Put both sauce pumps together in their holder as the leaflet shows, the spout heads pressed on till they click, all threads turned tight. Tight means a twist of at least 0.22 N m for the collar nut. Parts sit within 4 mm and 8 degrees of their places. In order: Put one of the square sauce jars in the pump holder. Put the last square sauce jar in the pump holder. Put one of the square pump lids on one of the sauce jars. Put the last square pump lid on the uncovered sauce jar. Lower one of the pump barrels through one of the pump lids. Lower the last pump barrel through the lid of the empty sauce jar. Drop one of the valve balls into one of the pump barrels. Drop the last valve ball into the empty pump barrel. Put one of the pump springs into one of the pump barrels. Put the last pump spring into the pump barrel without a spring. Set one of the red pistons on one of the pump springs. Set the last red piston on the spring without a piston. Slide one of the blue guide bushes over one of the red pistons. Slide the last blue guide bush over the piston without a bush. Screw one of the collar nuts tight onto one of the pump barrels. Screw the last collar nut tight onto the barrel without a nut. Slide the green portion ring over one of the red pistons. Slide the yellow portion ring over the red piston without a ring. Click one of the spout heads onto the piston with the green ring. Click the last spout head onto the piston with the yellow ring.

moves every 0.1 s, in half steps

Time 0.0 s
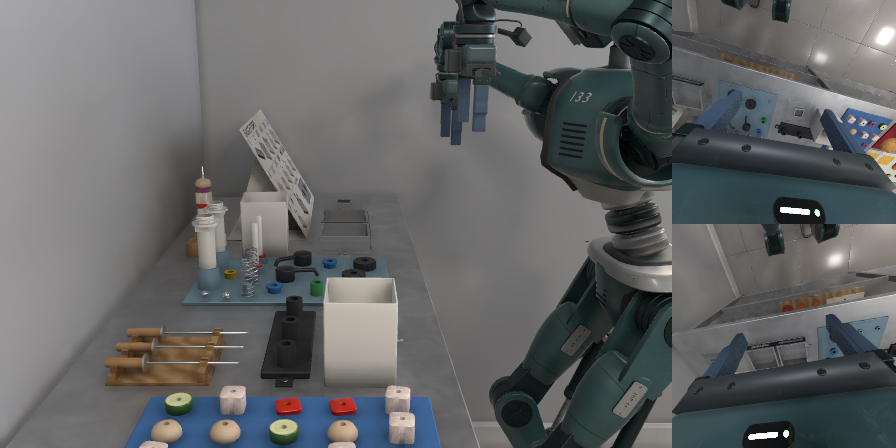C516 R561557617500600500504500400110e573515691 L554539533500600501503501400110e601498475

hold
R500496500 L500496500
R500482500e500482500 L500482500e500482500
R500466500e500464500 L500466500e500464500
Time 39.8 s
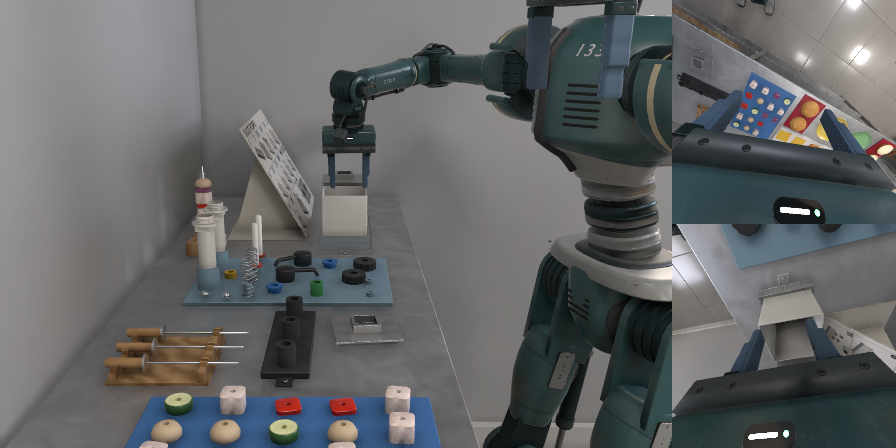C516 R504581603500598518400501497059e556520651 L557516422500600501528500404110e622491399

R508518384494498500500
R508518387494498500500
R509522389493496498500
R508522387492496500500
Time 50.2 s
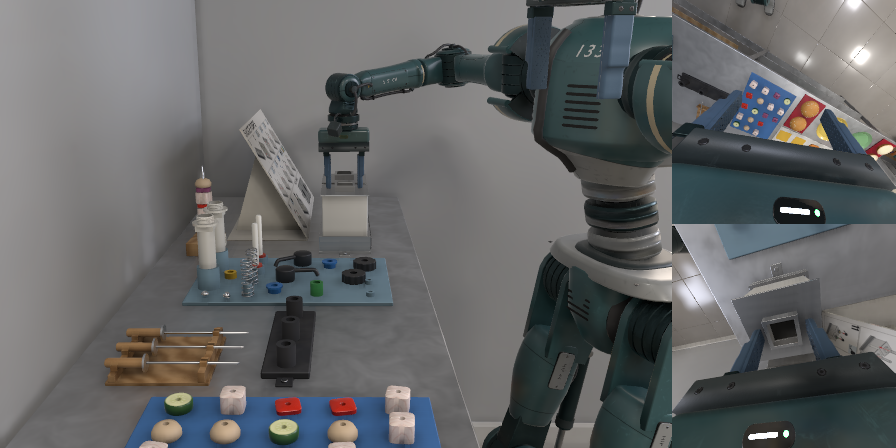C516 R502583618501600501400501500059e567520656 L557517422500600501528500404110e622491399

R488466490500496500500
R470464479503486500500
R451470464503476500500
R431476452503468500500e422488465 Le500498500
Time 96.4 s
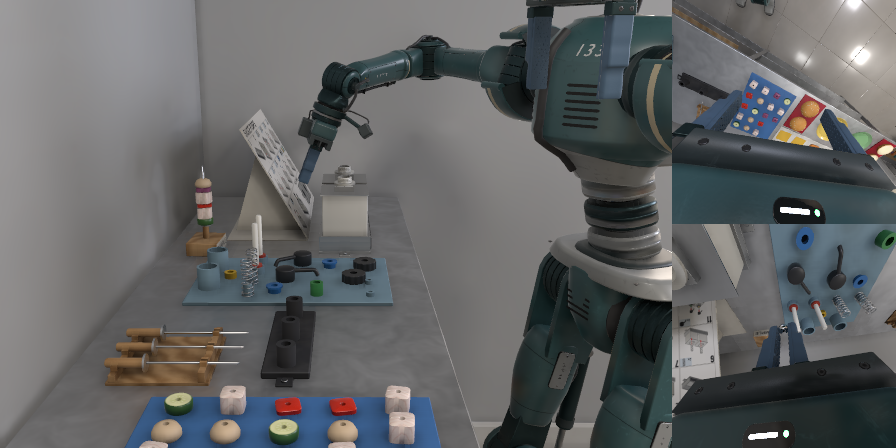C516 R480574591464593496510500400013e555516651 L557517422500600501528501404110e623491399

R567486591
R563488586
R555494577e595546521
R543504561
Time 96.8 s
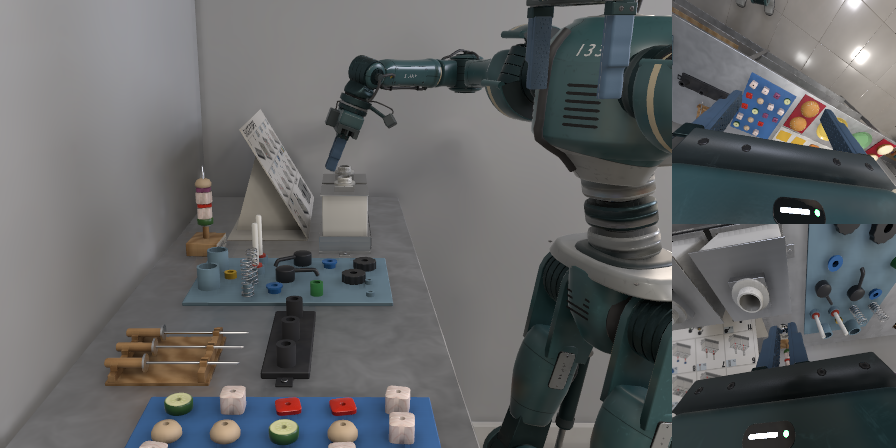C516 R494571609464593496510500400013e577525658 L557517422500600501528501404110e622491399

R528512539
R515512522
hold
R501502501
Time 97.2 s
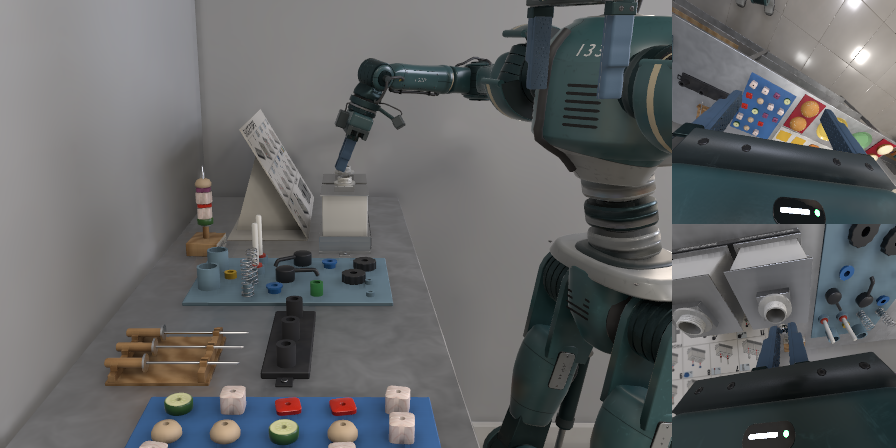C516 R499573617464593497510500400013e583528658 L557517422500600501528500404110e622491399

hold
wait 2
R505502506
R511504512
R511508512
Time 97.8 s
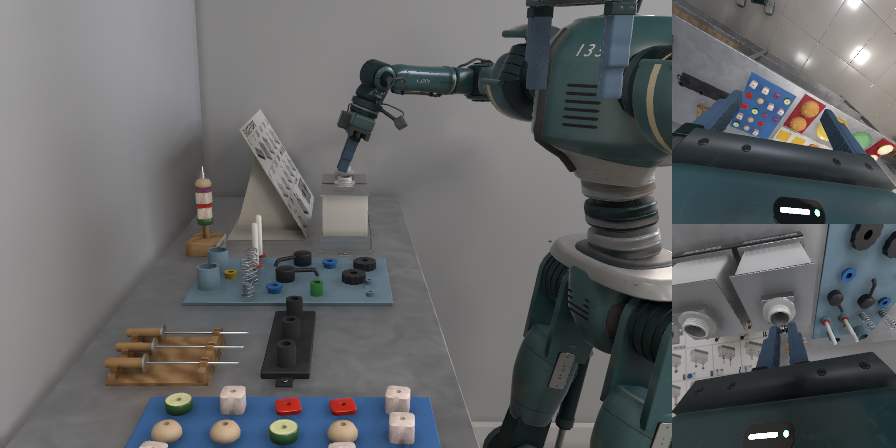C516 R500573618464593497510500400013e585529658 L557517422500600501528500404110e622491399

R505512506
R501514501
R500512500
hold
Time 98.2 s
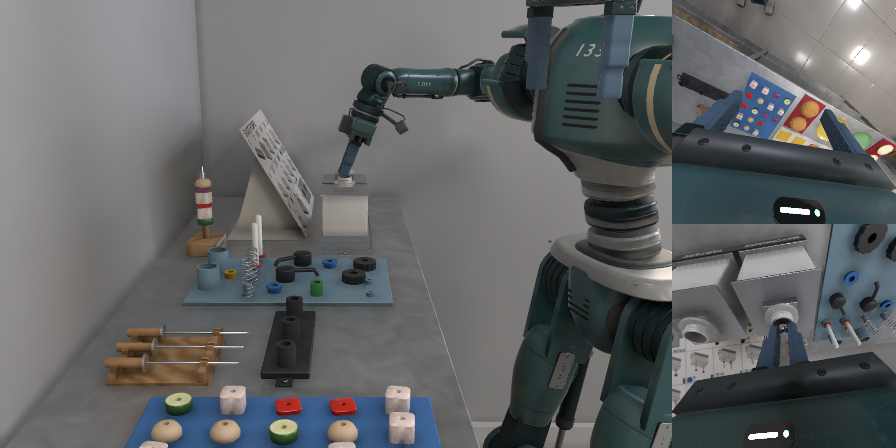C516 R501576619464593497510500400013e587529658 L557517422500600501528500404110e622491399

R500502500
hold
hold
R500500500500500500523
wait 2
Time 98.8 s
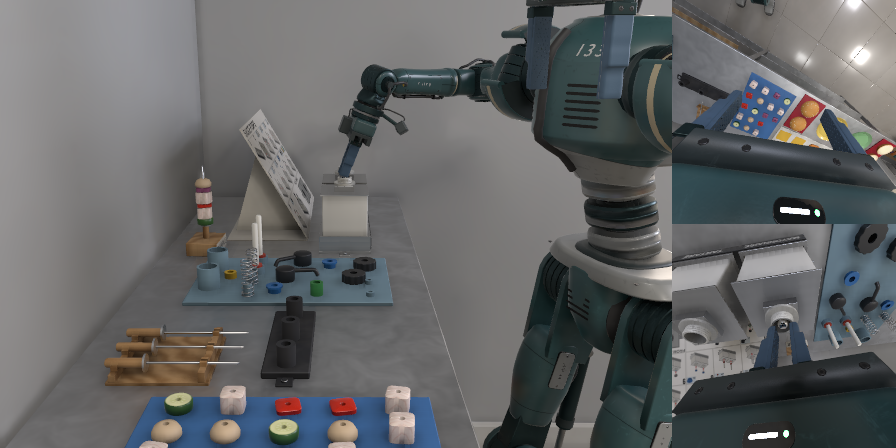C516 R501576619464593497510500400021e587529658 L557517422500600501528500404110e622491399

hold
hold
hold
R499494499
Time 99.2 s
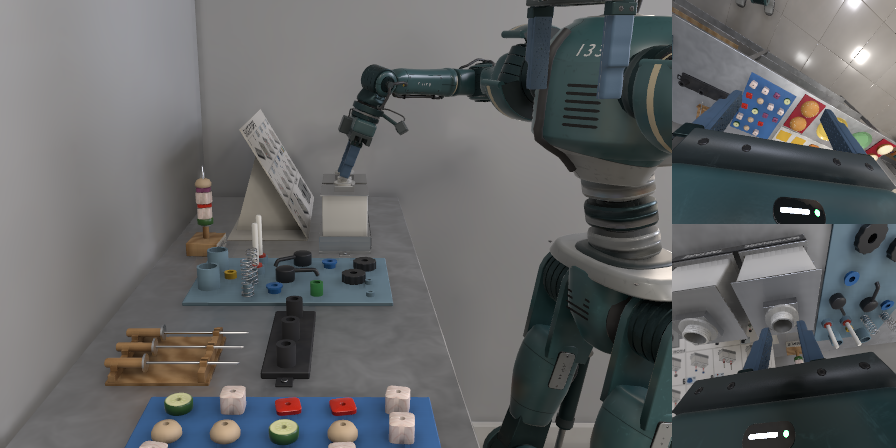C516 R501576619464593497510500400036e587529658 L557517422500600501528500404110e622491399

R496482496501502499500
R485478481500506497500
R473484459500510494500
R460496442500512489500
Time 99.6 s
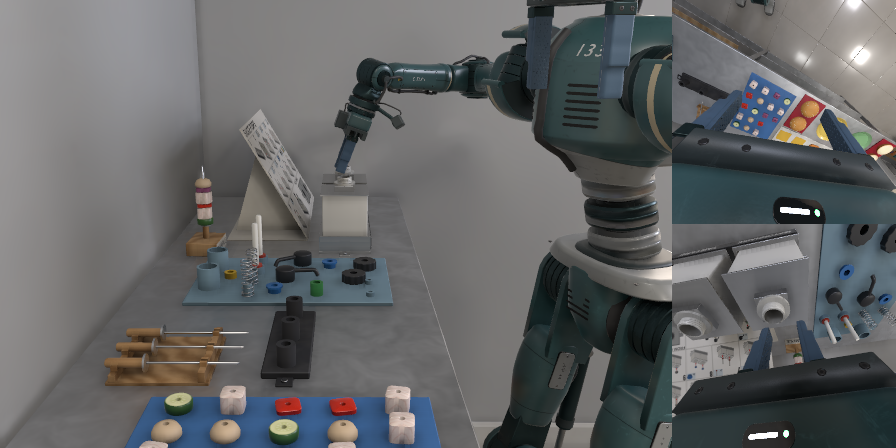C516 R498573615466594498506500400036e580526658 L558516422500600501528500404110e622491399

R451508426501516486500
R446514417499520487500
R444518415499520487500
R446520417499518487500e387452436
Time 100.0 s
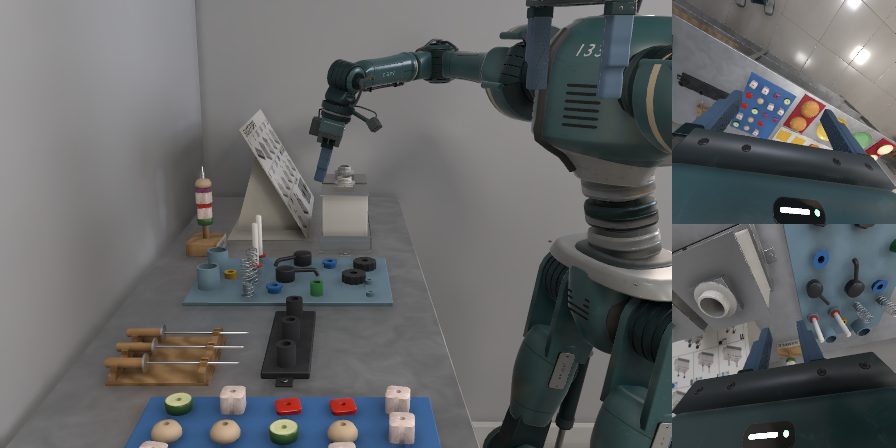C516 R489575600474597502495500400036e555516651 L557517422500600501528500404110e622491399

R447522418499518487500e397458429
R446520417498520489500e404470419
R447524416498520489500e413488417
R446524417498518489500e419494409
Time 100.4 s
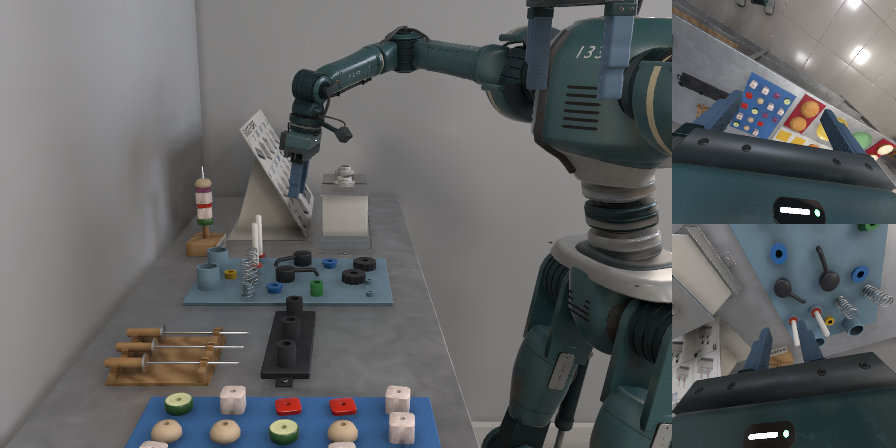C516 R476580581485599504479501402036e534510634 L557517422500600501528500404110e622491399

R446524417496518487500
R446526417495518488500
R446528417495518488500
R451532426496516490500
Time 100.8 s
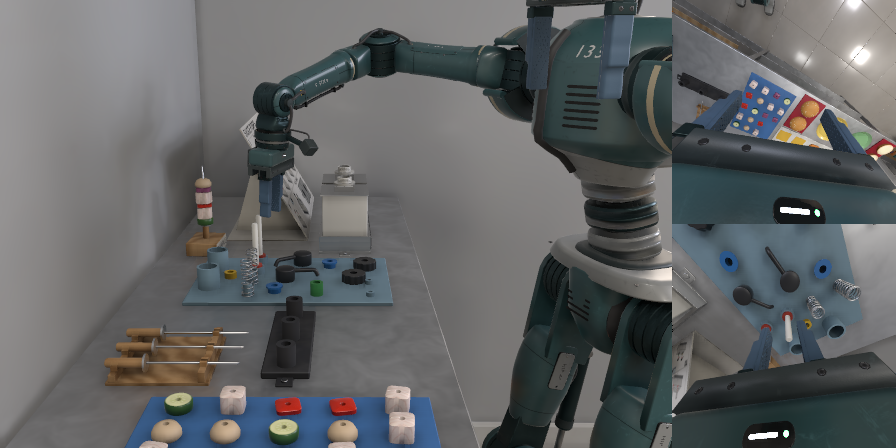C516 R465585563495600502466501406036e520512614 L557517422500600501528500404110e622491399

R457532436498514491500
R469530455497510494500
R481524474497506497500
R491516490
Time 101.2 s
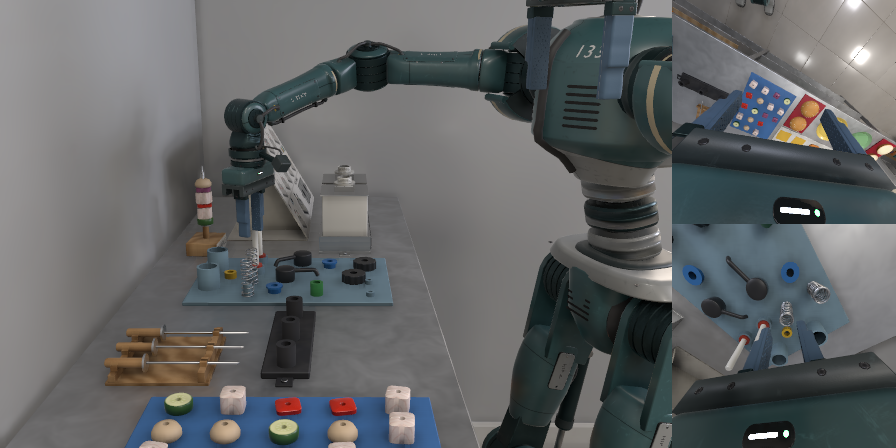C516 R458592553501600501459501409036e514517600 L557517421500600501528500404110e622491399

R497508497
hold
hold
hold
hold
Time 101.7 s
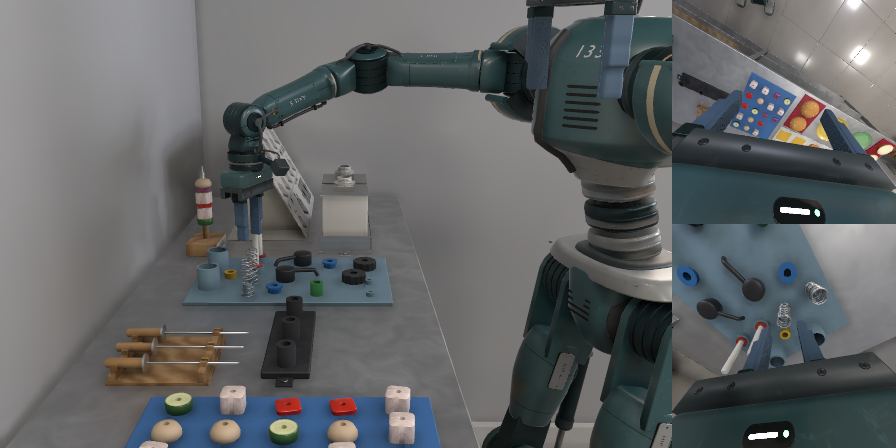C516 R458593552501600500459500409036e514518599 L557517422500600501528500404110e622491399

R501512499
R501524499
R501536499499500501500
R500538500
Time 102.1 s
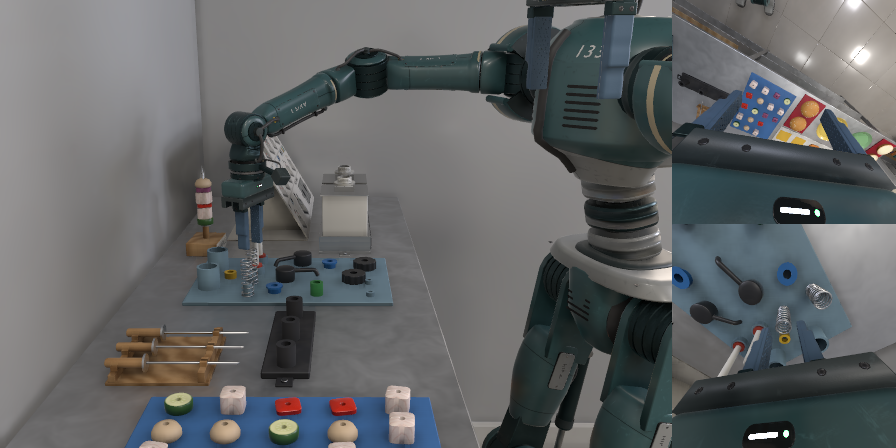C516 R458597552500600500459500409036e514520599 L557517421500600501528500404110e622491399

R500532500
R500524500
hold
R500504500
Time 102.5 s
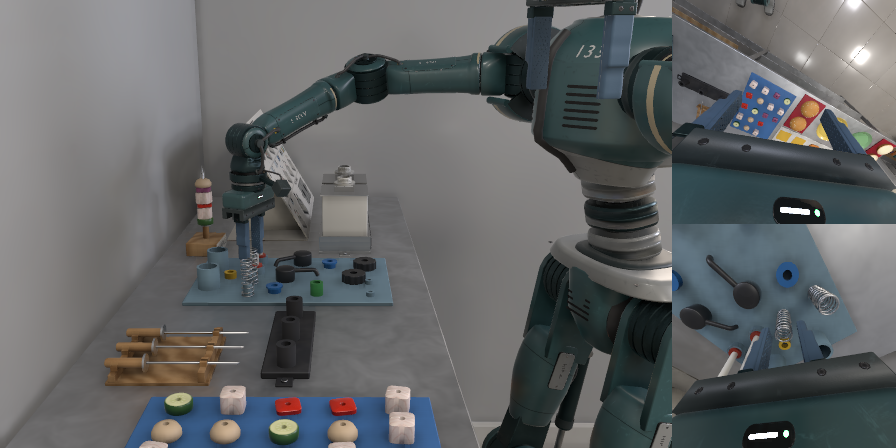C516 R458602552500600499459499409036e514523598 L557517422500600501528500404110e622491399

hold
hold
R501500499500500500484
hold
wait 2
